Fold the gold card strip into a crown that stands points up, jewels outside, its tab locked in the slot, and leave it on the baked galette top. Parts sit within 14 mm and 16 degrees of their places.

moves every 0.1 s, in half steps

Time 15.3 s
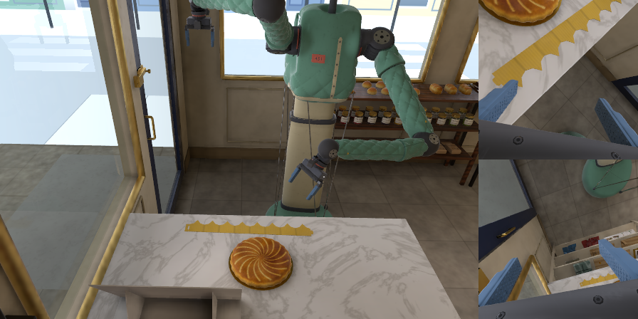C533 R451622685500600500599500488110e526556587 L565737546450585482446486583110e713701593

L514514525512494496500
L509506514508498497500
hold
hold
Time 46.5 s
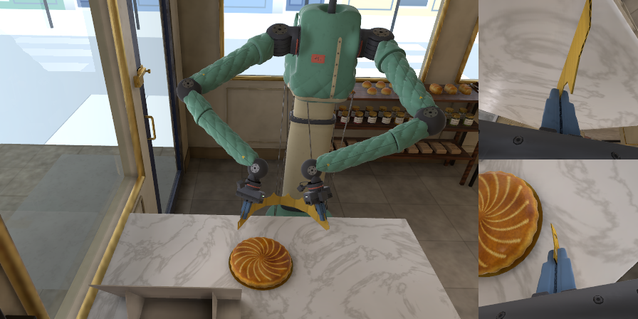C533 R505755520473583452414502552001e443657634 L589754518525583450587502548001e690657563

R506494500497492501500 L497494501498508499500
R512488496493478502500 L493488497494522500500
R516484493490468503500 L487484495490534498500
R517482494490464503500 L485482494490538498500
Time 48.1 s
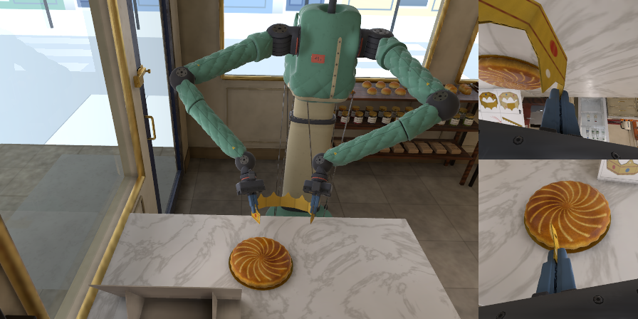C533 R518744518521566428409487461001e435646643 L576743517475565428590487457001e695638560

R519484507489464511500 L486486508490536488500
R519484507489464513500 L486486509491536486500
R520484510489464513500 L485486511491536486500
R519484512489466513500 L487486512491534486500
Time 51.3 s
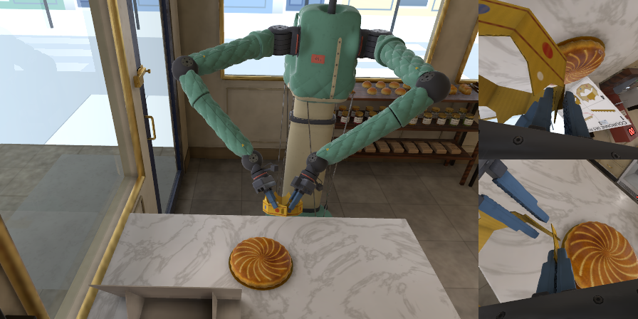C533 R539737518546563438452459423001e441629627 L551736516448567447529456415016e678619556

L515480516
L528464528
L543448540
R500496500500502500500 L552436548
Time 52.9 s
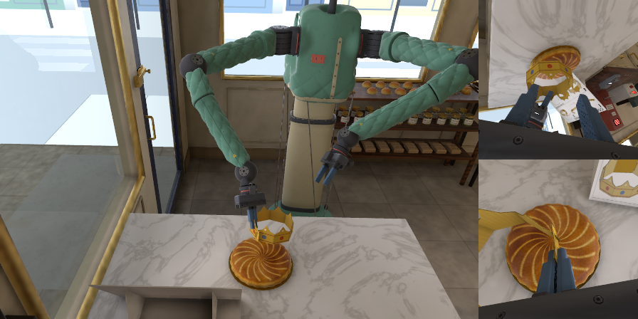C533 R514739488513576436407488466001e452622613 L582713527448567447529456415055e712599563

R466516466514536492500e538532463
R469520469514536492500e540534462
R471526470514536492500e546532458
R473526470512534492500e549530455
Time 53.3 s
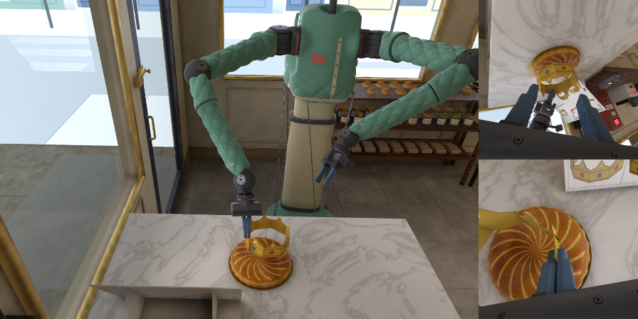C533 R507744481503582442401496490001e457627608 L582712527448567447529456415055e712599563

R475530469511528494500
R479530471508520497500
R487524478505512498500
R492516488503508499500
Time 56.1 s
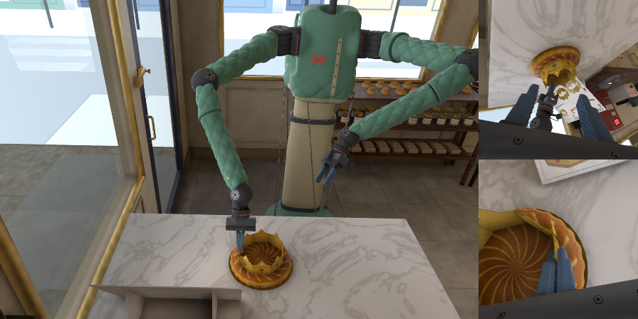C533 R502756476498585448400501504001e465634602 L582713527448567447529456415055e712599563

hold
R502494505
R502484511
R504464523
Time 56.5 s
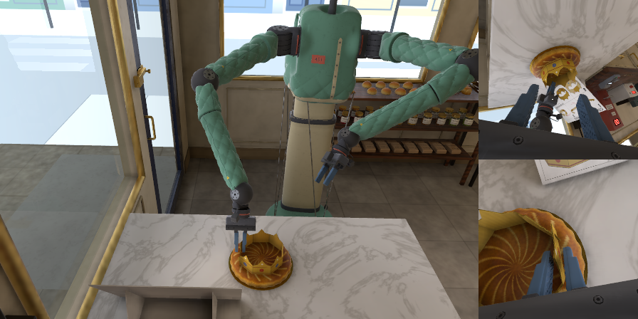C533 R502755476498585448400501504016e464633603 L582713527448567447529456415055e712599563

R503442537
R504422551e470460523
R505416549500500500539e472456523
R505422536e485464511
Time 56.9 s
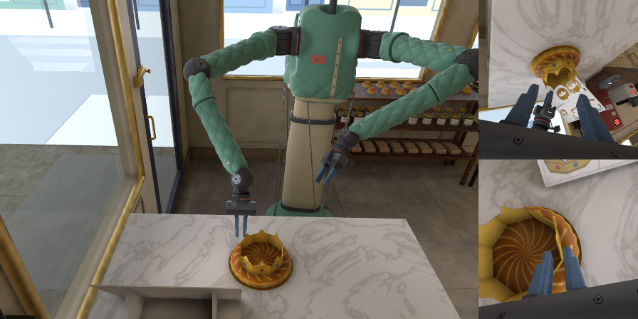C533 R502741484498585447400501504016e455624610 L582712527448567447529456415055e712599563

R503430525e491470507
R504434519e497470503
R503448514e497482501
R504466506
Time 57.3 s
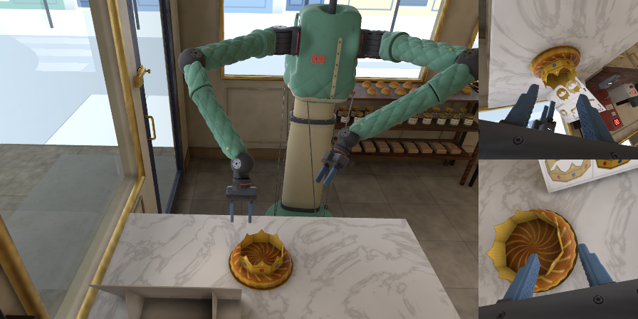C533 R502728488498585447400501504055e451616614 L582712527448567447529456415055e712599563

hold
hold
hold
hold
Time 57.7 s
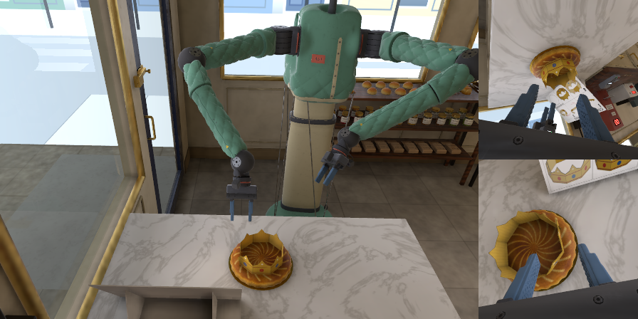C533 R502728488498585448400501504055e450616615 L582713527448567447529456415055e712599563

hold
hold
hold
hold
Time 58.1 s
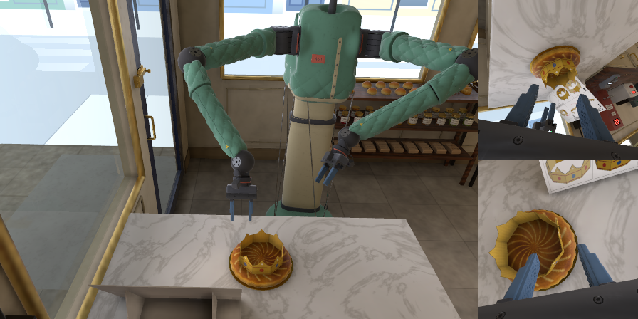C533 R502728488498585448400501504055e450616615 L582712527448567447529456415055e712599563

hold
hold
hold
hold
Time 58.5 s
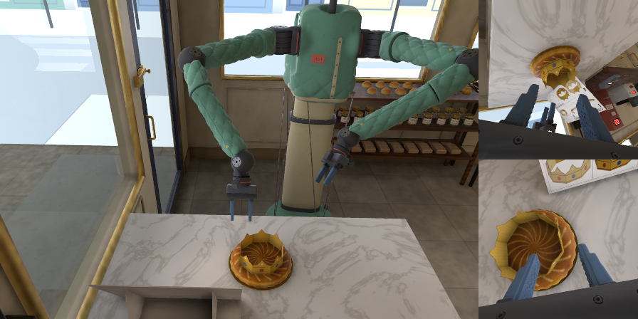C533 R502728488498585448400501504055e450616615 L582712527448567447529456415055e712599563

done
